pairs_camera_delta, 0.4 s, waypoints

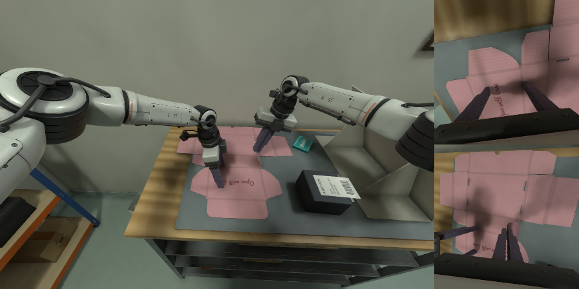R 162 15 632, -26 71 66, 97 22 14, 5. L 15 113 615, 21 73 65, 5 -67 74, 95. Base. Head 0 42. Camera 520, 0 -74 -67

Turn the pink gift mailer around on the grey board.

R: position x=+27 y=-9 z=-8 rotation rx=-1.0 ry=+9.9 rz=-11.0 grip=+44 | L: position x=+0 y=+12 z=+10 rotation rx=+0.0 ry=+0.2 rz=-0.1 grip=+1 | base forward=+0 left=+0 turn_left=+0.0
